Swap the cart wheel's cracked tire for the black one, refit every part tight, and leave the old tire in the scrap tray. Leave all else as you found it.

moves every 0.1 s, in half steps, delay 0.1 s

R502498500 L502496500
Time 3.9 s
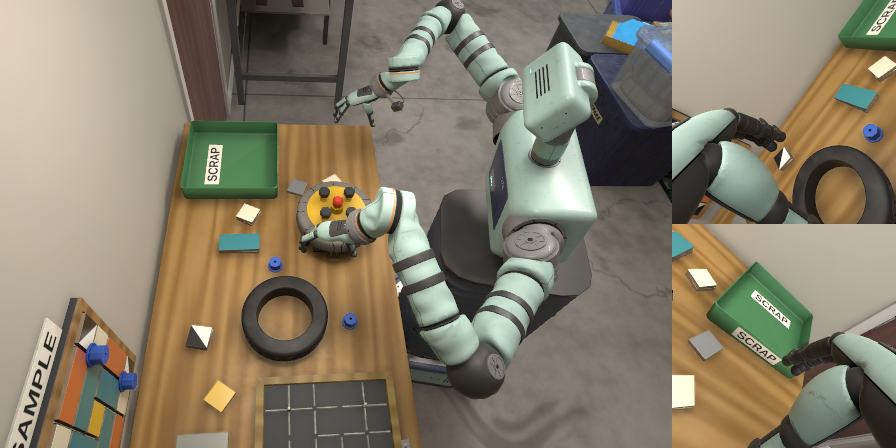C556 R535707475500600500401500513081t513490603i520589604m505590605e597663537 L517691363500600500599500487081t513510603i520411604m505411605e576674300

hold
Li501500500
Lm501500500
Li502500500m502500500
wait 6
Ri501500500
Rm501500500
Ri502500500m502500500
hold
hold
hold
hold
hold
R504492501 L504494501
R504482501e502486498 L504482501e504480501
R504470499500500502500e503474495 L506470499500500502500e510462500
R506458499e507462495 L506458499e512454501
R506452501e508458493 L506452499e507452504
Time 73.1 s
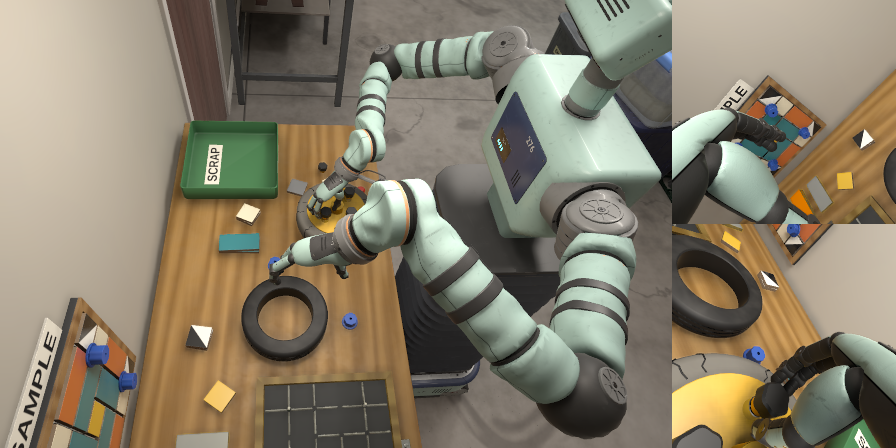C556 R518722410501600499407501464032t513517604i520562606m505561605e553675492 L507647325500600500600500507081t513510603i520411604m505411605e584623279

R502498500504608501500t500505500i500493500m501495500
R504498499504596501500i500493499m500495500
R504496499503554503500t500504500i500498499m500495500
Rt500499500m500495500
R503498503502502500500t500504499i500496499m500498499
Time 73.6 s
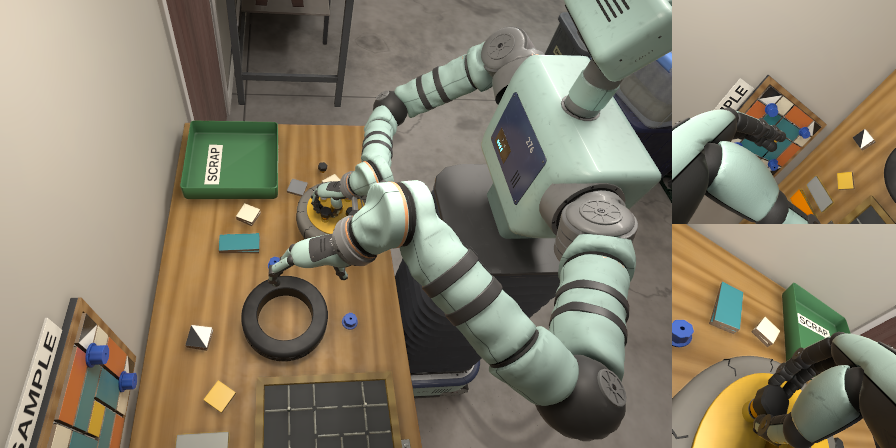C556 R518722409500600499412501548024t513521605i520557606m505557606e558691470 L507647325501600500600499507081t513510603i520411604m505411605e584623279

R503498505500492500500t501509498i499493499m500496498
R503498503500450498500t501514496i499491498m499494497
R503498503502410498500
R503498505500392500500i499491498m500494498e479428598
R501498504498388500500t500512497
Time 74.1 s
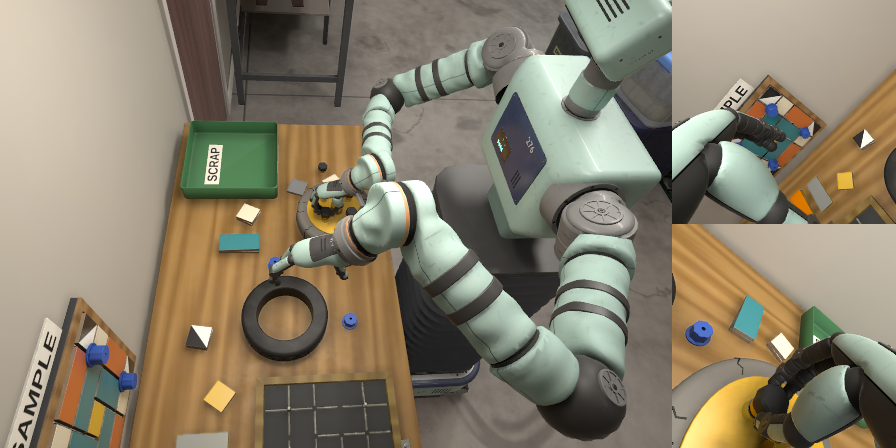C556 R518722409500600500401500516021t514522604i520557605m505556605e554684480 L507647325500600500600500507081t513510603i520411604m505411605e584623279

R501498504498388498500
R503498503500388498500
R503498503500390500500
R503498503498394500500
R501498504498398498500
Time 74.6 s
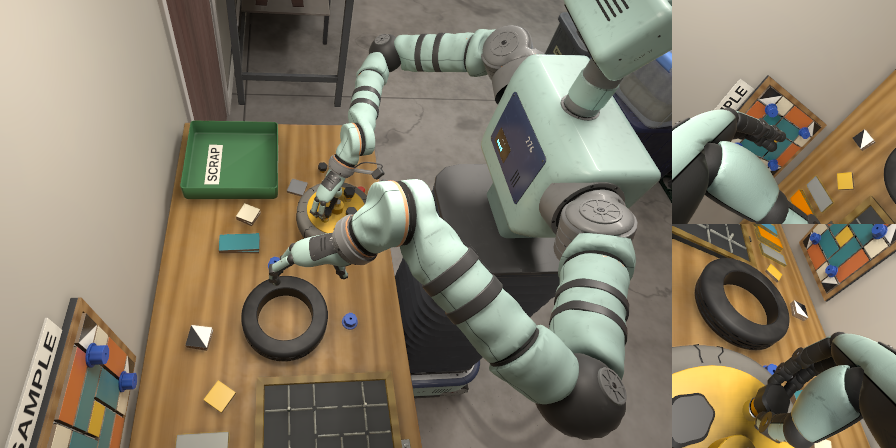C556 R518722409500600501438501422021t513523604i521557606m505557605e552666498 L507647325500600500600500507081t513510603i520411604m505411605e584623279

R501498504500400498500
R502498502498398500500
R502496502498392500500
R502496502498390500500
R502496502498390498500
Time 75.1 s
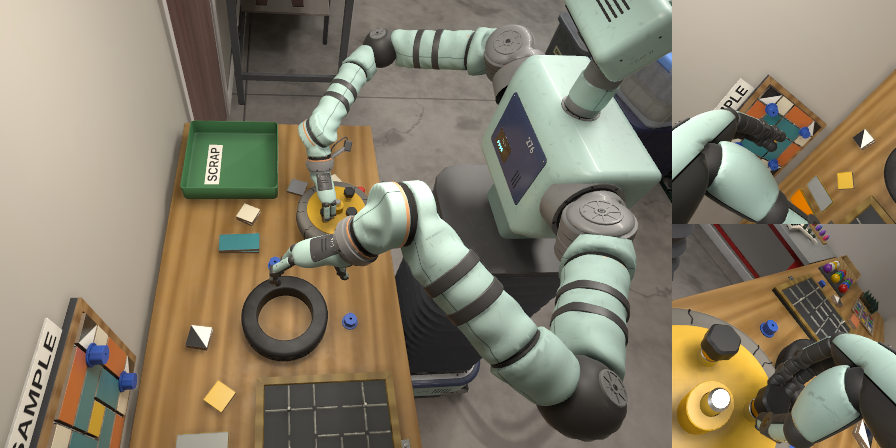C556 R517722409500600501531501405021t512523604i521556606m505557605e546662490 L507647325500600500600500507081t513510603i520411604m505411605e584623279

R502496500500390498500
R504496501500392500500
R504496501500392502500
R503496503502390502500
R503496503502392502500
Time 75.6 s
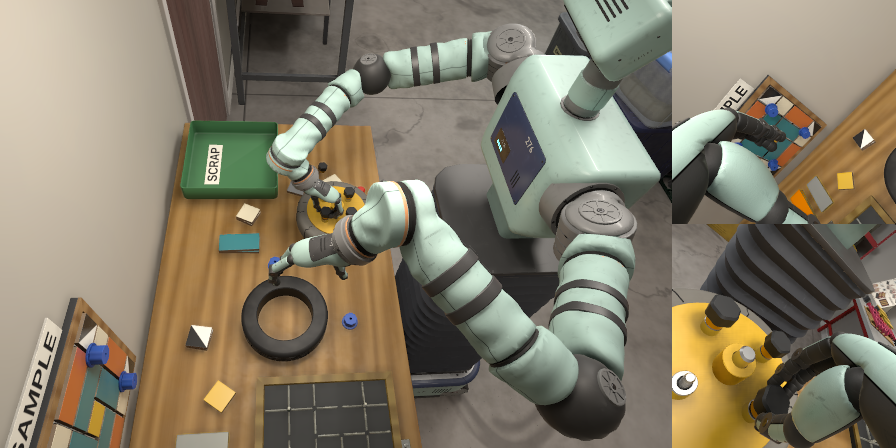C556 R517722409500600499598499479021t513522604i521556606m505556605e540661464 L507647325500600500600500507081t513510603i520411604m505411605e584623279

R503496503502394500500t501511497i499493498
R503496503502430500500t500505499i499497499m500498499
R503496503502474502500t499500500i500501500m500501500
Rt499499500i500501500
R501498504500502502500t499499500i500502500m500502500
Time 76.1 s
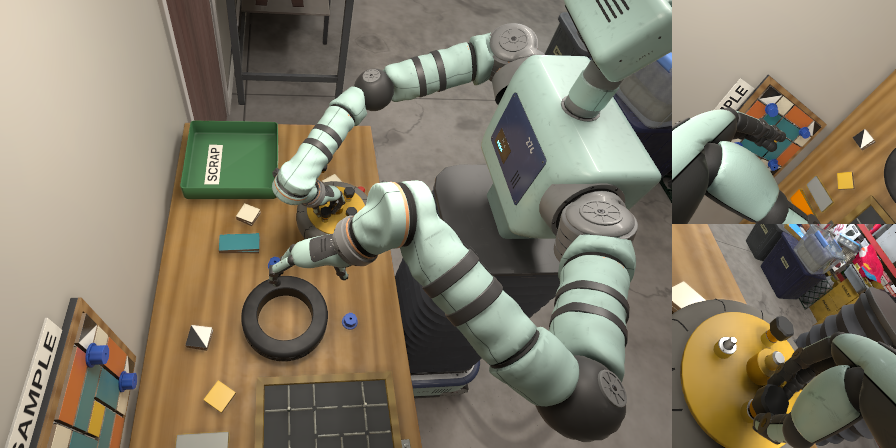C556 R518722409500600500586500550023t514521604i521557606m505556605e540660451 L507647325500600500600500507081t513510603i520411604m505411605e584623279

R502498502500538500500t500498500i500502500m500503500
R502498502500582500500t500496500i500504500m500504500
R502498502500602500500t500497500e497502561
R501498504500608500500t500499500i500503500
R503496507500610500500i499501500
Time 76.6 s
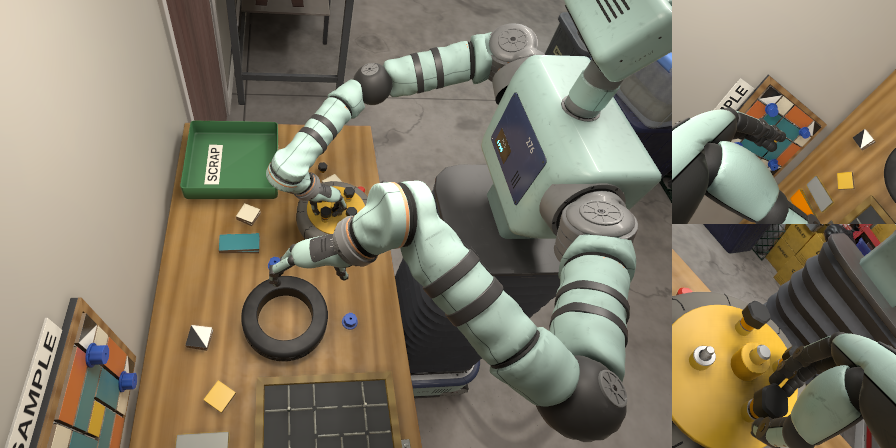C556 R517722409500600500600500502031t513517604i521561606m505561605e540660458 L507647325500600500600500507081t513510603i520411604m505411605e584623279

R503496505500610500500
R503498505498610500500
R502498502498610502500e528502596
R502496502498610502500
R501498504500610502500
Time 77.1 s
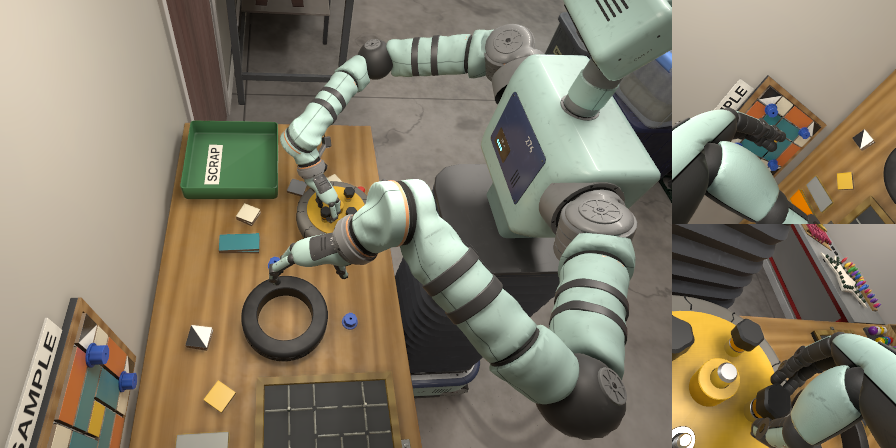C556 R517722410500600501552501414032t513517604i520562606m505561605e544662485 L507647325500600500600500507081t513510603i520411604m505411605e584623279

R503500503500606500500
R506496501498598500500e513484535
R508496500498596502500e523528525
R506498499498602502500e525560507
R502496500498610502500
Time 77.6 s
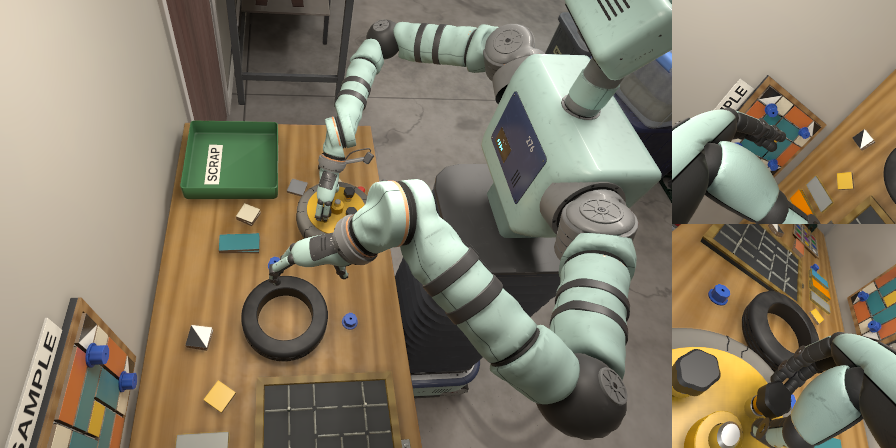C556 R518722410501600502457502410032t513517604i520562606m505562605e550661498 L507647325501600500600499507081t513510603i520411604m505411605e584623279

R500496502500612502500
R500496500501610504500
R502496498502610502500
R502496498502610502500t500505500i500493500m500495500
R504498501504610501500
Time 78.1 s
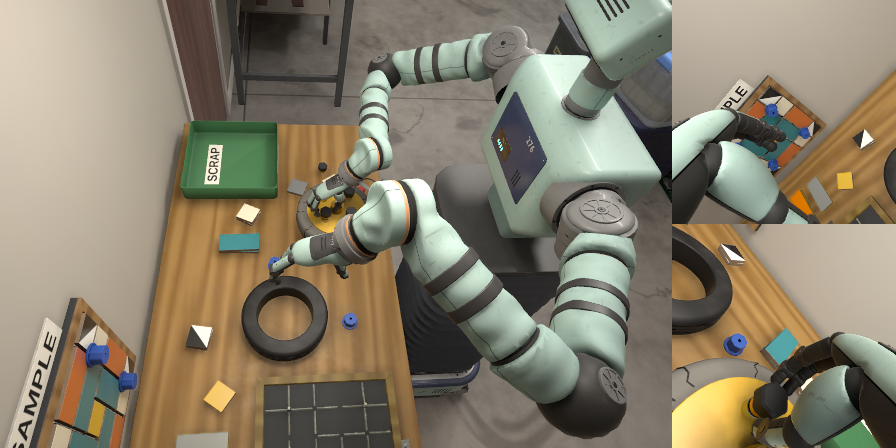C556 R518722410501600499400501492032t513517604i520562606m505562605e552677487 L507647325500600500600500507081t513510603i520411604m505411605e584623279

R504498501504582501500t500505500i500493499m500495500
R504498499502536502500t500499500i500498499m500495500
Rm500497500
Rt501506499i499495499m500498499
Rt501511498i499493499m500495498
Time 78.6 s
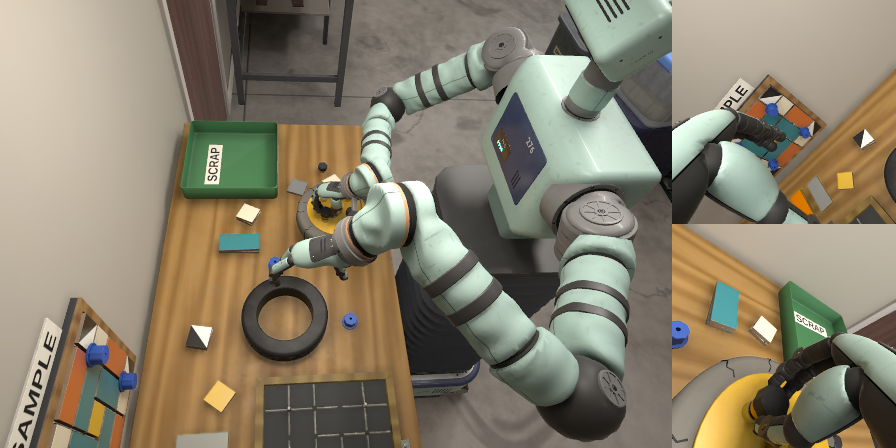C556 R518722409500600499413500549025t512519605i520557605m505556606e555688471 L507647325500600500600500507081t513510603i520411604m505411605e584623279

Rt501515496i499491498m500494497
hold
R503496503500476500500i499490497m499493497
R503496503500432498500
R501498504500400498500e481436590
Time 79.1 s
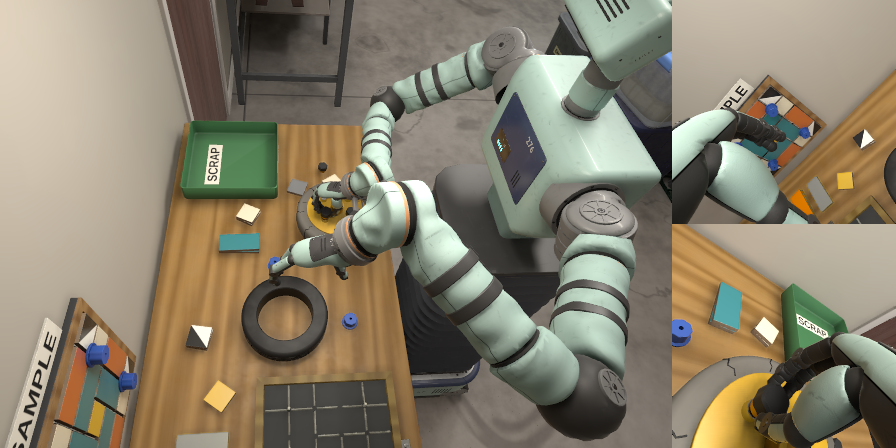C556 R518722409500600500409500542021t513522604i521556606m505556605e555687473 L507647325500600500600500507081t513510603i520411604m505411605e584623279

R503496505500390500500
R503496503498388500500
R503498503498388500500
R503498503498390498500
R503498503498394498500
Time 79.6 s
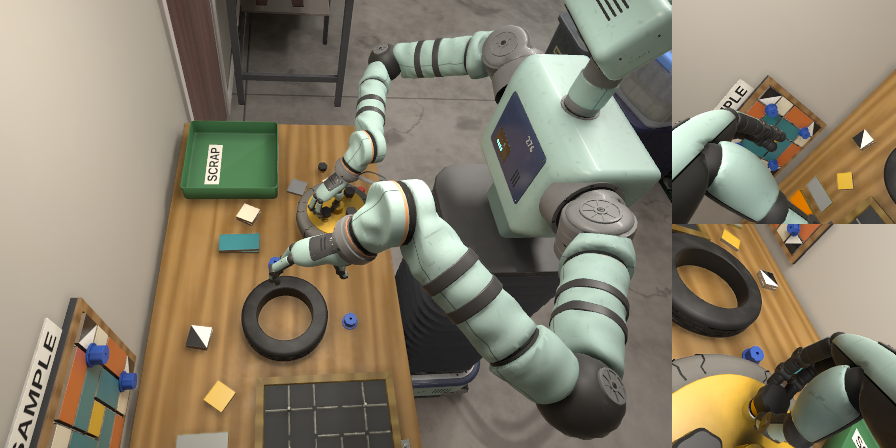C556 R518722409500600501416501445021t513523604i521556605m504556605e552671495 L507647325500600500600500507081t513510603i520411604m505411605e584623279

R503496503498396500500
R501496504498400500500
R499496504500400500500
R502496502498396500500
R502496502498392498500
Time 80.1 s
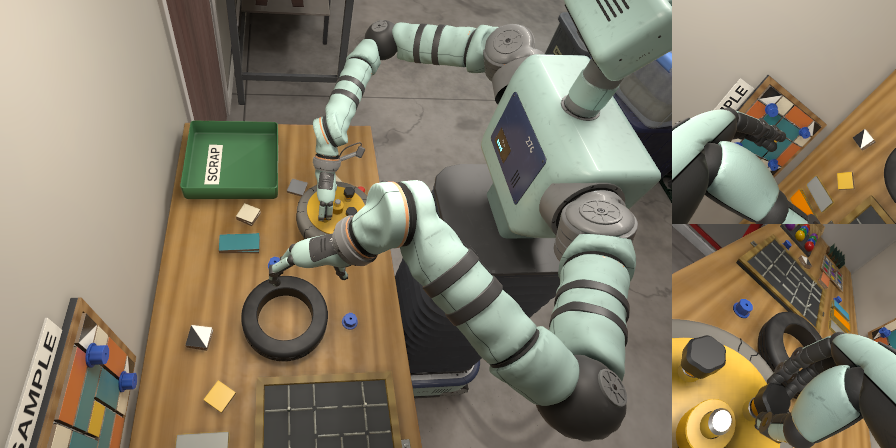C556 R517722409499600502499502400021t513523604i521556605m504556605e548659495 L507647325500600500600500507081t513510603i520411604m505411605e584623279

R502496502498390498500
R502496500500390498500
R504496501500390500500
R504496501500390502500
R504496501502392502500
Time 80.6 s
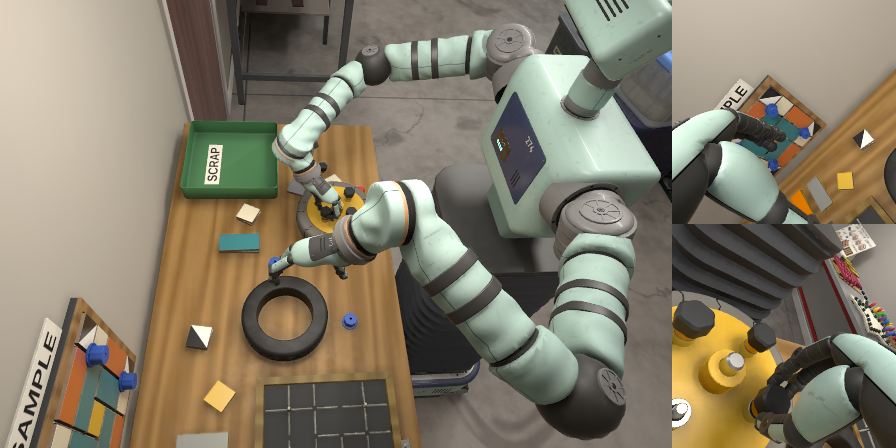C556 R517722409500600500586499449021t513522604i521556605m504556605e541662472 L507647325501600500600499507081t513510603i520411604m505411605e584623279

R503494503502392500500t500513497i497490497m501494498
R503494503502392500500
R504496501502408502500t500509498i499494498m501496499
R504496501502450502500t500502500i501498500m500499500
Rt500499500i501500500m499501500
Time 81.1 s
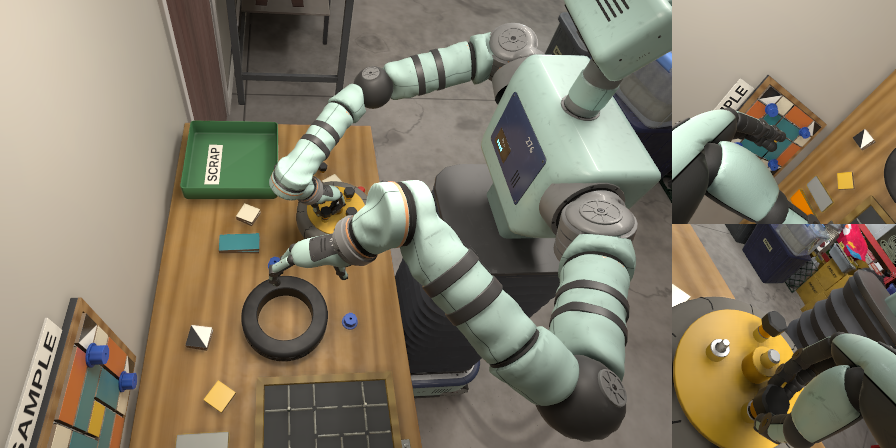C556 R518722409501600499590500544021t513521604i520556605m505555605e540660451 L507647325500600500600500507081t513510603i520411604m505411605e584623279

R502496502502498502500i500501500m499502500
R501496504500512500500t500499500i500502500m499502500
R502496502500554500500t500498500i500502500m500503500
R502498502500592500500t500497500i500503500m500503500e496500546
R501498504500608500500
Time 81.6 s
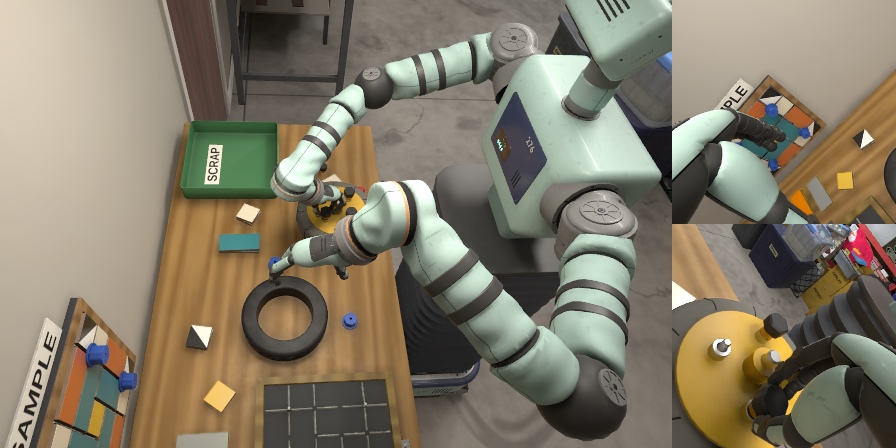C556 R518722409500600500594500534026t513519605i522558606m504558605e540659452 L507647325500600500600500507081t513510603i520411604m505411605e584623279

R501498506500610500500t500499500i499503500m500502500
R503498507500610500500m501501500
R503498505500610500500m501501500
R503498503498610502500e524504599
R502496502498610502500
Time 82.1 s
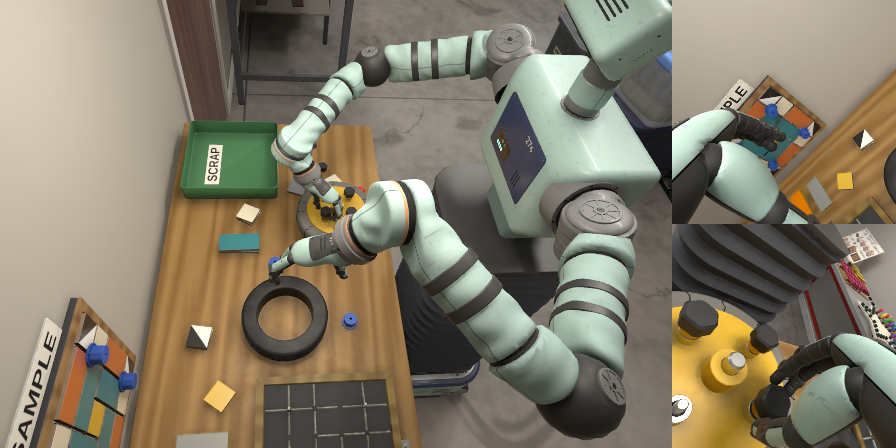C556 R517722409500600501577501436031t513517604i521562606m505561605e542662476 L507647325500600500600500507081t513510603i520411604m505411605e584623279

R501496504500610500500
R503500505500608500500
R503498503498602502500
R506496499498596502500e514496530
R508498500498598500500e523544517
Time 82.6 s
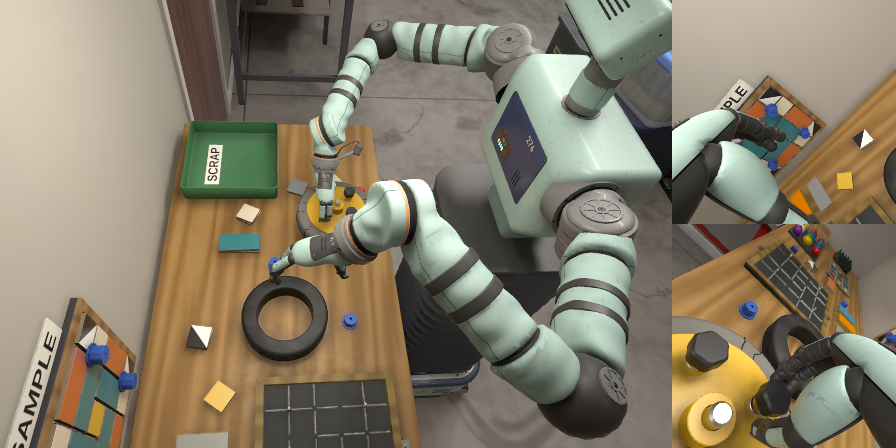C556 R517722410500600502485502401032t513517604i521562606m505561605e547656496 L507647325500600500600500507081t513510603i520411604m505411605e584623279

R504498499498606502500
R500496500499610504500
R500494500499612504500
R502496500500610502500
R502498500502610500500t500502500i499496500m500498500
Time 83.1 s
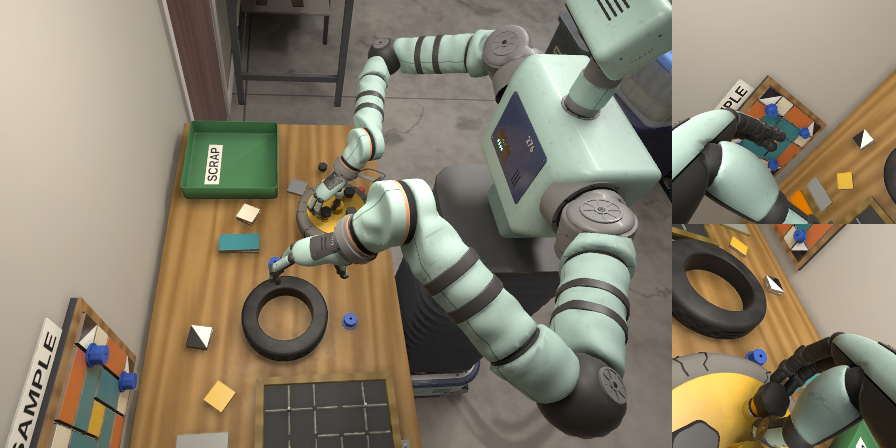C556 R518722410501600499409501460032t513517604i521562606m505561605e552671493 L507647325500600500600500507081t513510603i520411604m505411605e584623279

R502498500504610501500t500505500i499493500m500495500e500554406
R504498501504604501500i500493500m500495500
R504496499503564503500t499505500i500493500m500495500
Rt500499500i500499499m500495500
R503498503502504500500t501503499i499496498m500498499
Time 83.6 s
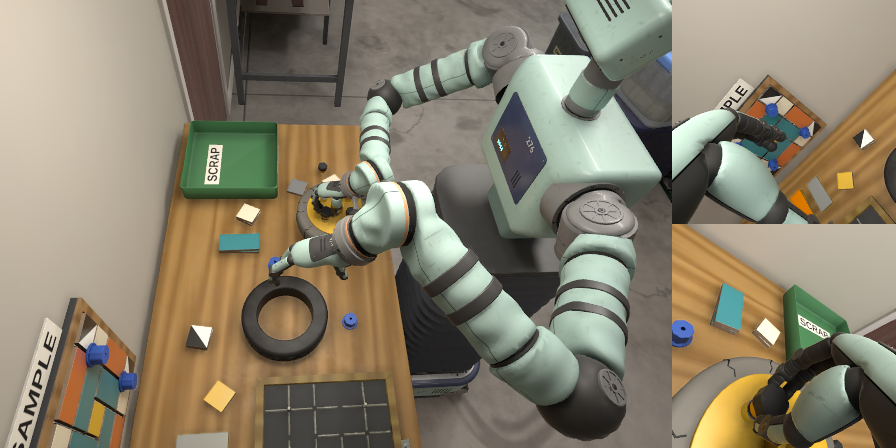C556 R518722409500600499412500547024t512520605i520557606m505557606e553684472 L507647325501600500600499507081t513510603i520411604m505411605e584623279

R503498503500498498500t502509498i499493498m500496498
R503498503500460498500t502514496i499491498m500495497
R503498503500416500500t501514497m500494498e490460576
R503496503500394500500i499491498
R503496503500390500500
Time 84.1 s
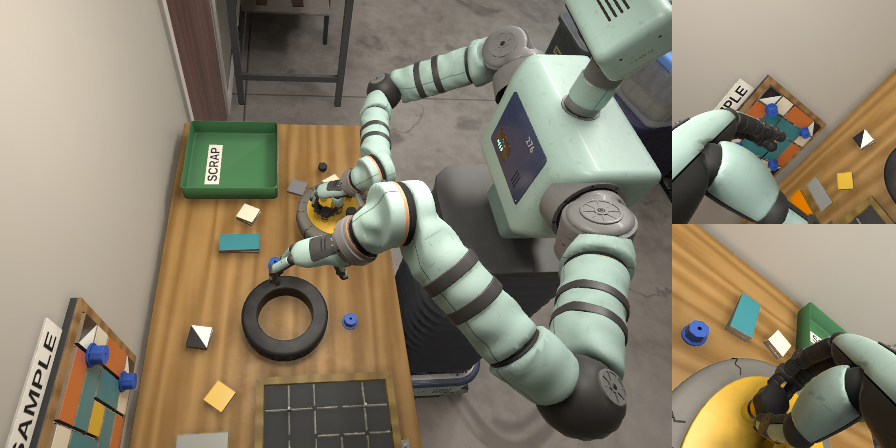C556 R518722409500600500402500519021t513522604i521556606m505556605e552680480 L507647325500600500600500507081t513510603i520411604m505411605e584623279

R503498503498390500500
R503498503498388498500i498490497
R503498503500390498500
R503498503498394498500
R503498503498400498500
